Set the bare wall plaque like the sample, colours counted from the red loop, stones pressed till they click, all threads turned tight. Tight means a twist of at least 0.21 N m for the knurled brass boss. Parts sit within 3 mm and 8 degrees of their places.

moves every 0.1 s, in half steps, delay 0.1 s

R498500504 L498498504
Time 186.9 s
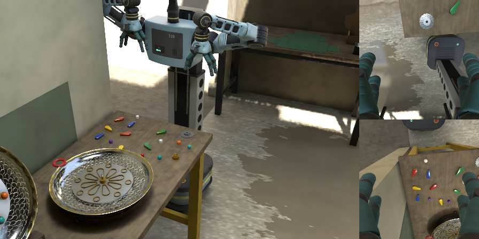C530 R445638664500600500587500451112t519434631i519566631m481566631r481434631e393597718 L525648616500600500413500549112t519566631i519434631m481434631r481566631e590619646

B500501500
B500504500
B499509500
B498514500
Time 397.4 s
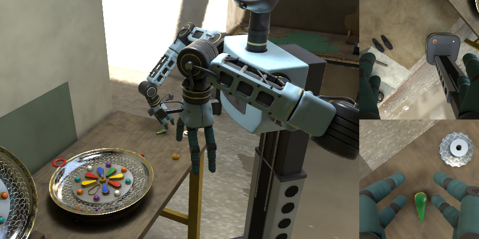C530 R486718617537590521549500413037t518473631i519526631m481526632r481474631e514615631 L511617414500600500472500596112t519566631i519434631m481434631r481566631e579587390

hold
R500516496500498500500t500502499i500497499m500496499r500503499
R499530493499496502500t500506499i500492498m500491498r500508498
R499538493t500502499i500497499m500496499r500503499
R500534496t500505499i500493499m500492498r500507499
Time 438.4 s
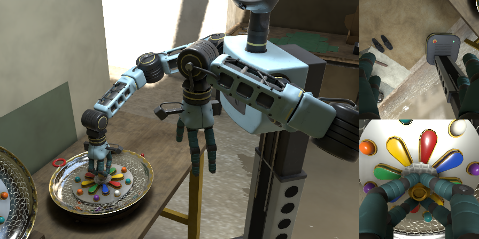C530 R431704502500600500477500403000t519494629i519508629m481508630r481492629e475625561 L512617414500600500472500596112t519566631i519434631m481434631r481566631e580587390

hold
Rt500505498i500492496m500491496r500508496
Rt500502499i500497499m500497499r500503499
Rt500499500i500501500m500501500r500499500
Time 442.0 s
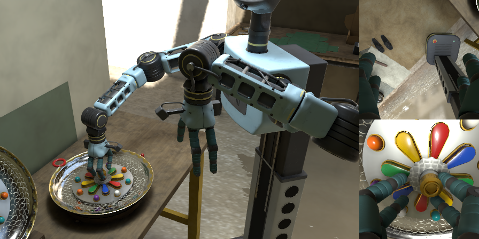C530 R429705507501600500477500403042t518477631i519535633m481522631r481477631e474625563 L512617414500600500472500596112t519566631i519434631m481434631r481566631e580587390

R493500449i500487498m500503501
R528496449i500495499m500505501
R559494457i500499500
R579496466499500502500t501504500i500502500
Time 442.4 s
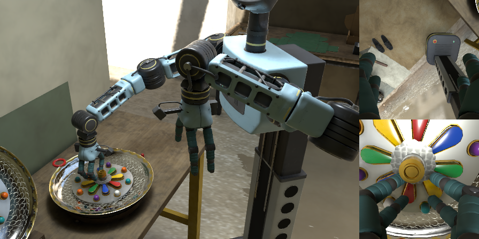C530 R424706501501600501475501403032t518473631i519521631m481521631r481477631e477627552 L511617414500600500472500596112t519566631i519434631m481434631r481566631e579587390

R585496477t501511499e489488543
R578498495t501512499
R568500519t500502499i500494499m500494499r500511498
R546498545t500502498i500487497m500488497r500522495
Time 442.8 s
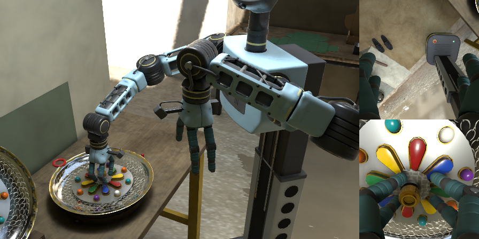C530 R435705498499600501476501403029t519478631i519523631m481523631r481467632e475625558 L511617415500600500472500596112t519566631i519434631m481434631r481566631e580587390

R510498558t500498500i500501500m500501500r500507499
R478498558
R444500551m500505501r500494502
R422502543r500496501
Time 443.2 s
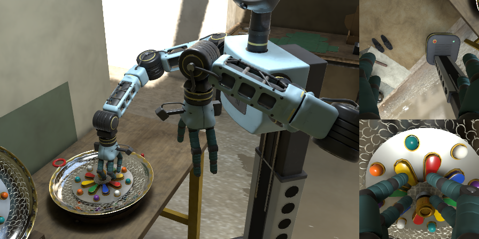C530 R440705503499600500476500403025t519478631i519519630m481527632r481481630e474624567 L512617413500600500472500596112t519566631i519434631m481434631r481566631e580587389

R417504528m500487498
R425500508m500484498
R432498487
R455502462i500486499m500498500
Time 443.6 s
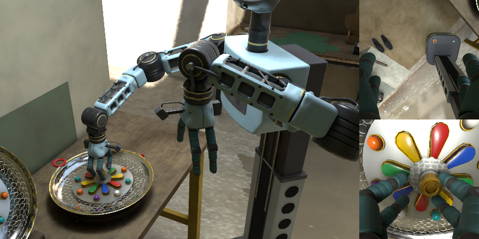C530 R429705507500600500477500403042t519477631i519535632m481524631r481477631e475625563 L512617414500600500472500596112t519566631i519434631m481434631r481566631e580587390

R493500449i500487498m500501500
R528498449i500495499
R559496457i500499500e496492505
R579496466i500502500
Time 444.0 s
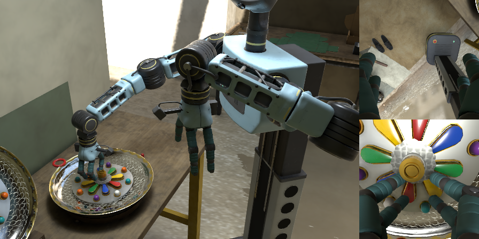C530 R424706502500600501475501403032t518473632i519521631m481522631r481477631e477627552 L511617414500600500472500596112t519566631i519434631m481434631r481566631e580587390

R585498477t501511498
R578498495t500512498
R570500520t500504499
R548498546t500499500r500512498
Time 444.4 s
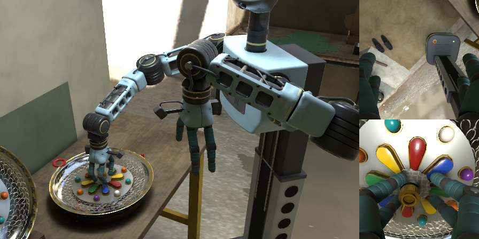C530 R435706498499600501476501403029t519478631i519523631m481523631r481467633e475625558 L511617414500600500472500596112t519566631i519434631m481434631r481566631e580587390

R512498559t500498501r500510498
R478498558r500503499
R446500547
R423500540r500499500
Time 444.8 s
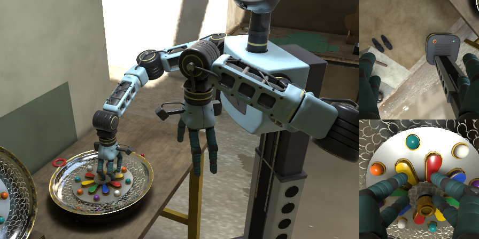C530 R440705504499600500476500403030t519477631i519523631m481529632r481478631e474624567 L512617414500600500472500596112t519566631i519434631m481434631r481566631e580587390

R417502528m500485498
R424500510m500483498
R434498488
R457502463i500486499m500498500
